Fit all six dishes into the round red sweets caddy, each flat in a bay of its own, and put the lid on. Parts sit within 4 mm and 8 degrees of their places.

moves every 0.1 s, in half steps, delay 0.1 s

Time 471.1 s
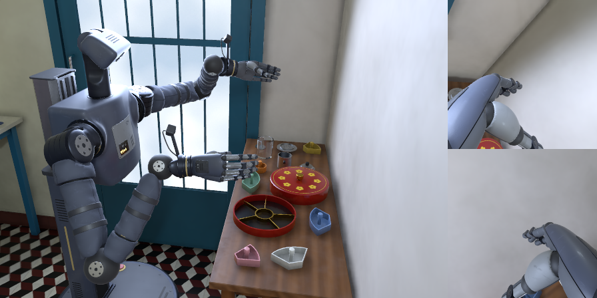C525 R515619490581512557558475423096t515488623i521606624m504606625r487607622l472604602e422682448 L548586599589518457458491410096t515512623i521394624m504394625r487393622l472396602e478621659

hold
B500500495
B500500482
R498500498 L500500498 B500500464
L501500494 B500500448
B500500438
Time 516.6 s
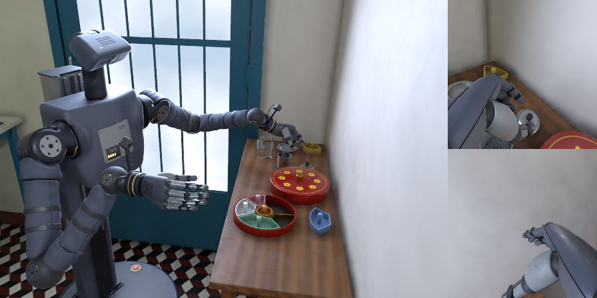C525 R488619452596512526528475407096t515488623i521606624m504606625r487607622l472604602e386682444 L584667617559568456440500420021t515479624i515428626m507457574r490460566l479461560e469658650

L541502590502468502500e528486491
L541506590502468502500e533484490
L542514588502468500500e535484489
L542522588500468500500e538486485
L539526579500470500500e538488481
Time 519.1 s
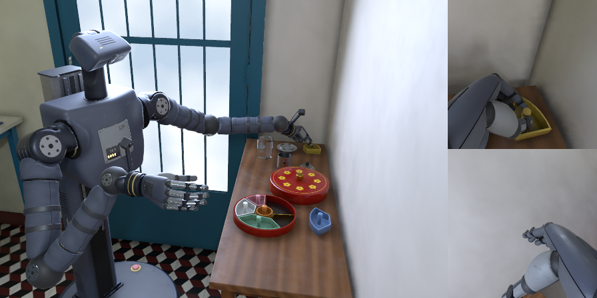C525 R488619452596512526528475407096t515488623i521606624m504606625r487607622l472604602e386682444 L606683659571569490486500401004t515469624i516442626m507457573r490460565l479461558e487655639

Lt501488496i502512496m500500497r500500497l501499497
L500498500m500500497r500500497l501500497
L500492500t501488497m500500497l500500498
L500482500m500500497r500500497l500500498
L498466500
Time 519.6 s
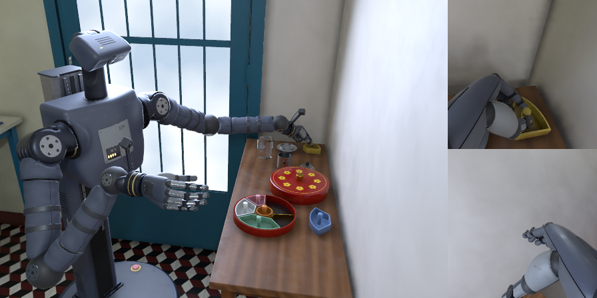C525 R488619452596512526528475407096t515488623i521606624m504606625r487607622l472604602e386682444 L606683659571569490486500401003t515468624i516443626m507456569r490460560l479461554e487655639

L498452500m500500497r500499497l500499498
L500434500e505470515
L501424496m500500497
L493422484500504500500m500500497r499499499l500499499
L486428467500506500500
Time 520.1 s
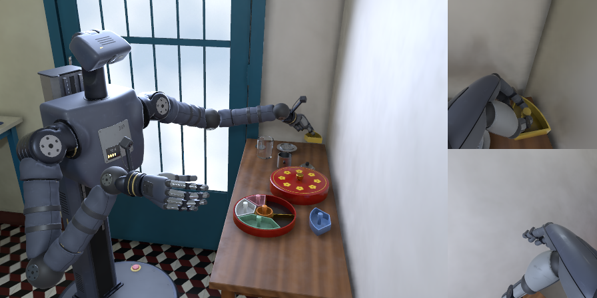C525 R488619452596512526528475407096t515488623i521606624m504606625r487607622l472604602e386682444 L606667658571569490486500401003t515468624i516442626m507456565r491459557l479460552e488649642

L477444438500512500500
L468466414500516502500m500499499r500499499l500499499e483502513
L464482403500518502500e482510509
L464492401500518500500e485516503
L464500401500518500500e488518500
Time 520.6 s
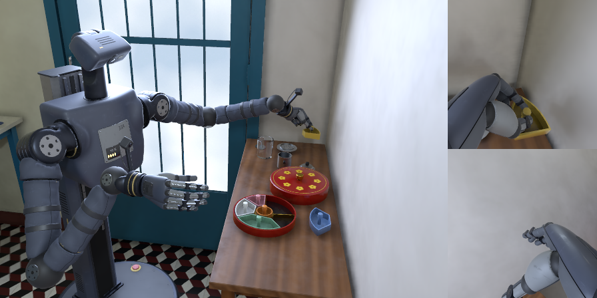C525 R488619452596512526528475407096t515488623i521606624m504606625r487607622l472604602e386682444 L598656638569570481473500404004t515468624i516442626m507455563r490458556l478458551e485648645

L464502401500518500500e493518496
L464500401500518500500e495514495
L464500401500520500500e499512494
L464500401498520500500e504510491
L464502401498518500500e509510487
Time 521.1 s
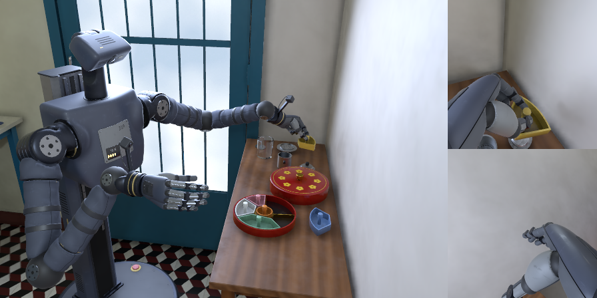C525 R488619452596512526528475407096t515488623i521606624m504606625r487607622l472604602e386682444 L588656611565570470458501409004t515468624i516442626m507455563r490458556l478458551e483652644

L464500403500518500500
L464500403500518502500
L466498402500518502500
L466498402500518500500e520512469
L464500401500520500500e521514467
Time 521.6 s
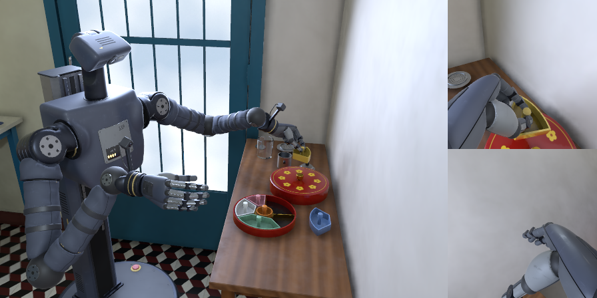C525 R488619452596512526528475407096t515488623i521606624m504606625r487607622l472604602e387682444 L579656584559570460444501417004t515468624i516442626m507455563r490458556l478458551e487656638

L464500403500520500500e522518461
L464500403500518500500e523520454
L466498402498518500500e522520449
L464500401498518500500e521522445
L464500403500518500500e522520441
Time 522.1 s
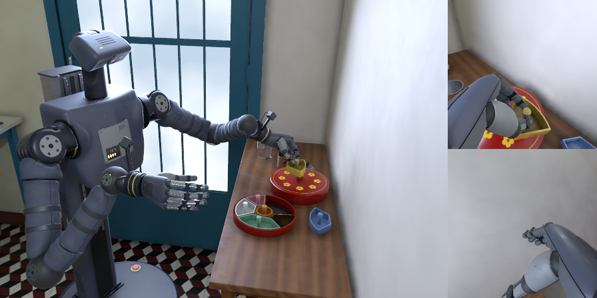C525 R488619452596512526528475407096t515488623i521606624m504606625r487607622l472604602e386682444 L569656556552570450431501428004t515468624i516442626m507455563r490458556l478458551e493661627

L464502401500518500500t503488497r500499500e520520439
L466508402500518500500e514520438
L466520402500518500500e508522438
L466530404500518500500e503524444
L468542414500518500500
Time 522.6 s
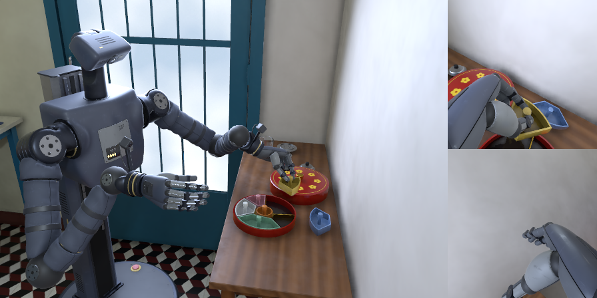C525 R488619451596512526528475407096t515488623i521606624m504606625r487607622l472604602e386682444 L559659529543570443420501441004t516468625i516442626m507455563r490457556l478458551e498666610

L474548426498514500500
L480546447498510500500
L488540469500506500500
L494530487
L498518498t500488496
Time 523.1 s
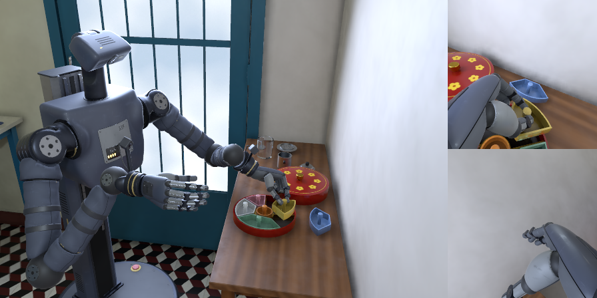C525 R488619451596512526528475407096t515488623i521606624m504606625r487607622l472604602e386682444 L553671514537570439414501449004t516468625i516442626m507455563r490457556l478458551e495673601

L500510500
hold
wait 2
Ll501501501
Lt502488497
hold
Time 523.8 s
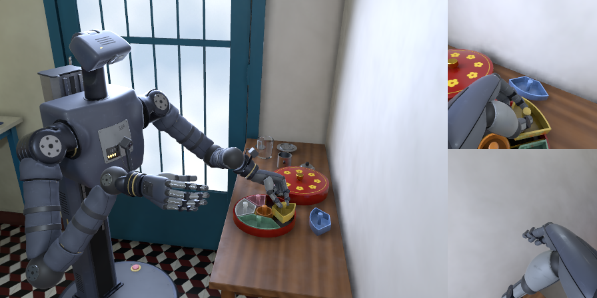C525 R488619451596512526528475407096t515488623i521606624m504606625r487607622l472604602e386682444 L553672514537570439414501449004t515468624i516442626m507455563r490457556l478459551e494674601

Ll501501501
hold
Lt501488496l501501501
hold
hold
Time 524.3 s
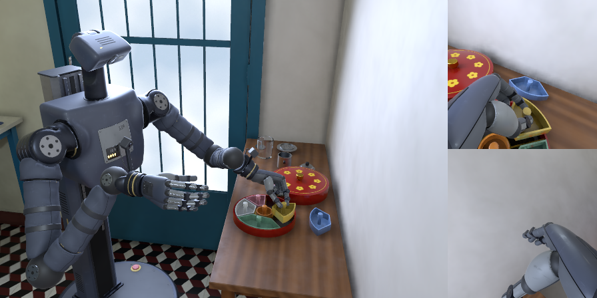C525 R488619451596512526528475407096t515488623i521606624m504606625r487607622l472604602e386682444 L553672514537570439414501449004t515468624i516442626m507455563r490457556l479460552e494674601

hold
L498506502498502500500
L497512504498504498500
L497514504e497500516
L498514502e498500510
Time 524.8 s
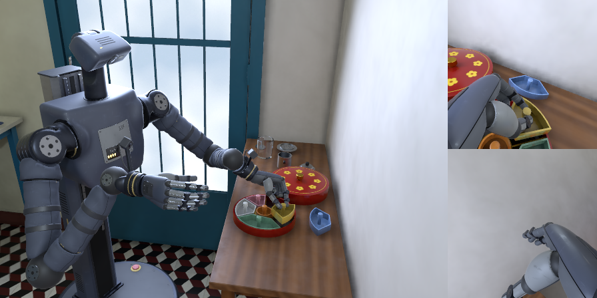C525 R488619451596512526528475407096t515488623i521606624m504606625r487607622l472604602e386682444 L553674514537569438413501450004t515468624i516442626m507455563r490457556l479460552e493674602

L500514500498500500500e495502505
L500516500
L500516500
L500514498
L502514498
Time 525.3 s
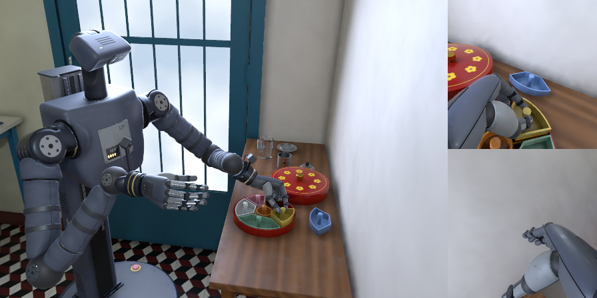C525 R488619452596512526528475407096t515488623i521606624m504606625r487607622l472604602e386682444 L553678514537569437413501450004t515468624i516442626m507455563r490457556l479460552e492675604

L500516500
L500514502
L498512500
hold
hold
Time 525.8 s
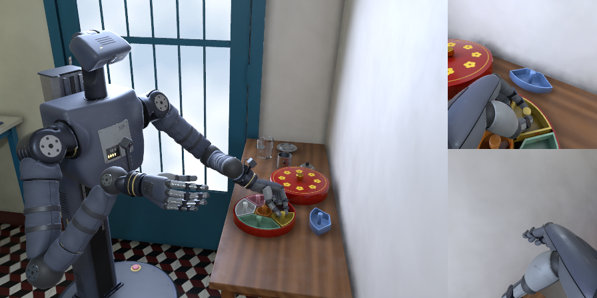C525 R488619452596512526528475407096t515488623i521606624m504606625r487607622l472604602e386682444 L553682514537568437413501450004t516468624i516442626m507455563r490457556l479460552e490676605

L500500500
hold
Lt501491497i502509497l500501501
L500498500t500497499i500503499l500500501
Lt500501500i500499500l500499500
L500494500t500502500i499498500l500499500
L500492500t500503500i499497500
L500482500t500504500i499496500
L500472500t500511500i499487499m500501505r500502504l500500502
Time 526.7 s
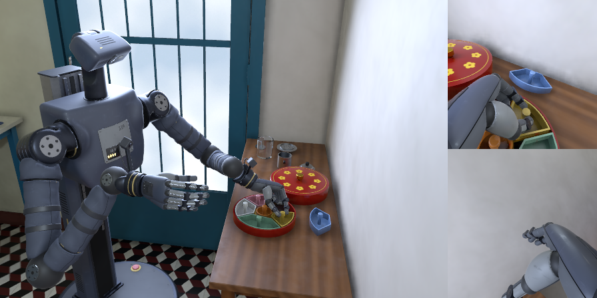C525 R488619451596512526528475407096t515488623i521606624m504606625r487607622l472604602e386682444 L553681514537569437413501450007t515470624i515440626m507455563r490457556l478460552e491676604

L506472501500496500500t500507500m500501504r500501504
L516478501498488500500i500492500m499501508r500502506l501501505
L529486500496480497500m499500506r500500504l500500503e510498469
L539492499494472497500m500500506l500500503e510498461
L545498501494468497500m500500502r500500502l500500502
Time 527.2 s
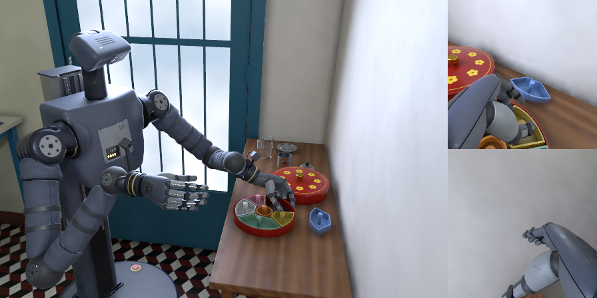C525 R488619452596512526528475407096t515488623i521606624m504606625r487607622l472604602e386682444 L557675514543567440418501443021t515478624i515427626m506457570r490459562l479460557e493675600

L547500501495468495500m500500502
L545500501495468495500
L545500501495468495500r500501501l500500501
L545500499495468493500m500500501
L543502498495468493500r500501501
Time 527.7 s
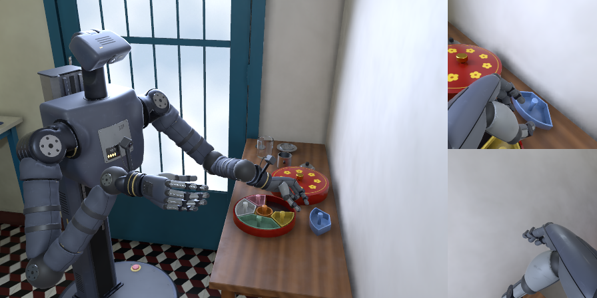C525 R488619451596512526528475407096t515488623i521606624m504606625r487607622l472604602e386682444 L570675515561562452438500422021t515478624i515427626m506457573r490459565l478460559e495675587

L539504499497470495500
L535502501497476495500r500500501
L524504501497482495500
L514508501498488498500e507492485
L506504499
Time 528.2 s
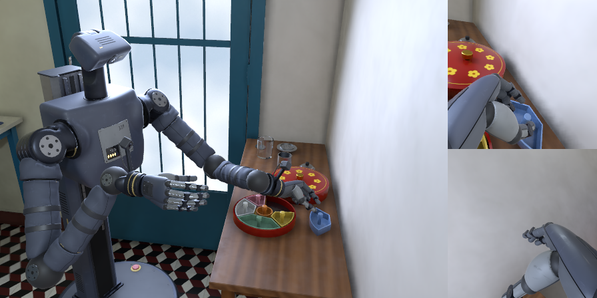C525 R488619451596512526528475407096t515488623i521606624m504606625r487607622l472604602e386682444 L580675515574558466459500409021t515478624i515427626m506457574r490460566l478460559e496673574

hold
L500500500
hold
L500502500t500496500i500506499
L504514499
L511526496t500496500i500506500
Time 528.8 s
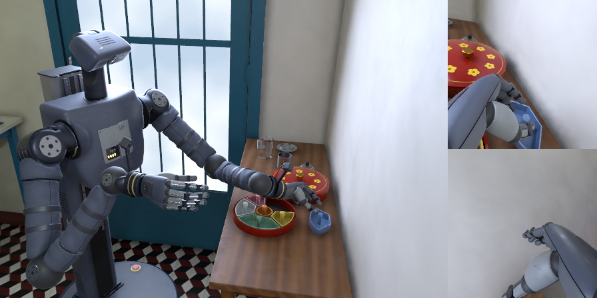C525 R488619451596512526528475407096t515488623i521606624m504606625r487607622l472604602e386682444 L581676515575557468461500408018t515477624i515430625m506457574r490460566l478460559e497672574

L511532494t500496500i500504500
L509528496i500504500
L504520499t500497500i500505500
L500510500t500496500i500505500
L498504500i501505500
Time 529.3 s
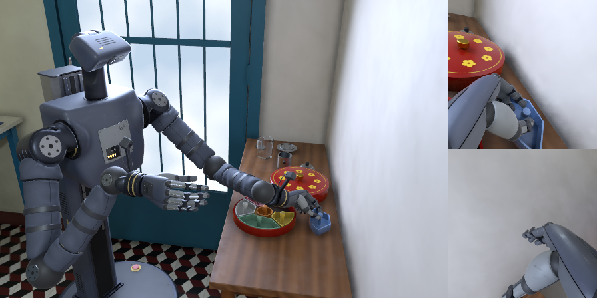C525 R488619451596512526528475407096t515488623i521606624m504606625r487607622l472604602e386682444 L584683515575557468461500408010t515472624i515437625m506457574r490460566l478460559e496673572

Lt500496500i501505500
Lt500496500i501505500
Lt500501500i500501500
Lt500496499i500504498m500500499r500500499
Lt500492498i501508497m500500497r500500497l501500498
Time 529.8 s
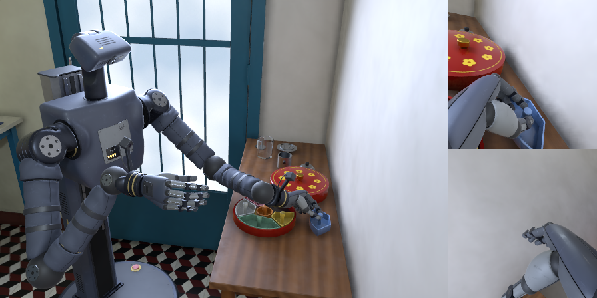C525 R488619451596512526528475407096t515488623i521606624m504606625r487607622l472604602e386682444 L584683514575557468461500408005t515469625i516441626m506457574r490460566l478460559e495673572

Lt501488496i502511496
L500500500m500500497r500500497l501499497
Lt501489497m500500497r500500497
L500492500m500500497r500500497l500500498
L500482500m500500497r500500497l500500498
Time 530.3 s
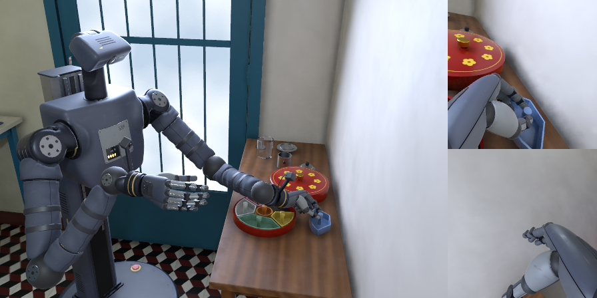C525 R488619451596512526528475407096t515488623i521606624m504606625r487607622l472604602e386682444 L584684514575558468461500408003t515467624i517442625m506456570r490460562l479460556e495673572

L498466502500506500500m500500497r500500497l500500498
L495454505500514500500
L491442513500524500500m500500497r500499497l500499498e513494547
L487438516500532500500e514492564
L485448515500536500500e511494569
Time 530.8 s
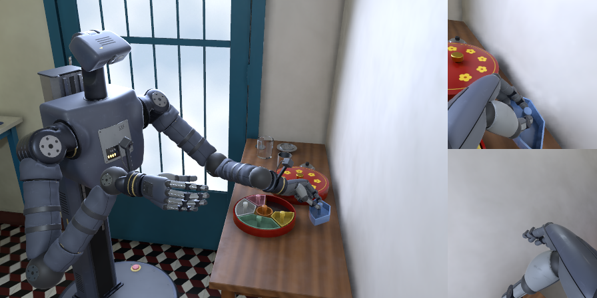C525 R488619451596512526528475407096t515488623i521606624m504606625r487607622l472604602e386682444 L582672516570558458449500414003t515467624i517442625m506456565r490459558l478459553e497672578

L485462513500538500500m500499498r499499499l500499498e505494570
L487478514500538500500e500494573
L487488514500538500500
L485496515500538500500r500498499
L487498514498538500500
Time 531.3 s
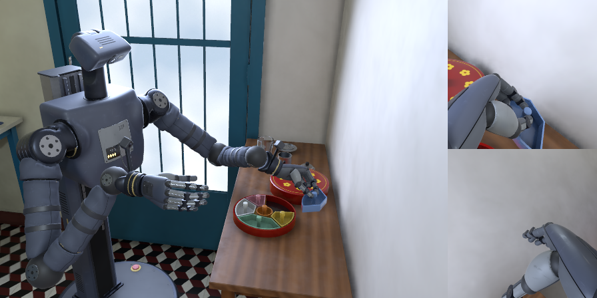C525 R488619451596512526528475407096t515488623i521606624m504606625r487607622l472604602e386682444 L577665518552558437422500437004t515467624i517442625m506455563r490458556l478458551e499670597

L487500514498538500500
L487500514500538500500
L487498514500538500500e499466567
L487498512500538500500e502462564
L487500512500538500500e501460557
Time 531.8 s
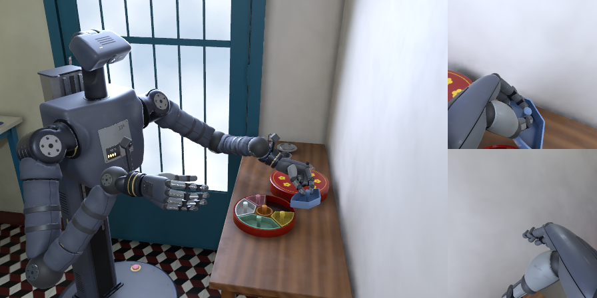C525 R488619451596512526528475407096t515488623i521606624m504606625r487607622l472604602e386682444 L573665521526558423405500468004t515467624i517442625m506455563r490457556l478458551e497665615

L487502512500538500500e502458551
L487500512500538500500e503452545
L487498512500538500500
L487498512500538500500
L488500510500538502500
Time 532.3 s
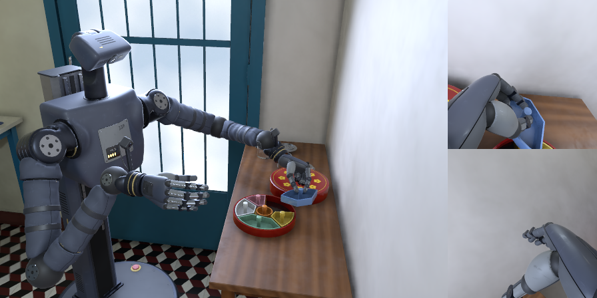C525 R488619452596512526528475407096t515488623i521606624m504606625r487607622l472604602e386682444 L568665524498558418400500503004t515467624i517442625m506455563r490457556l478458551e498653628

L488500510500538502500t503489497
L488500510500538500500
L486498509500538500500
L486496507500538500500
L485500505500538500500
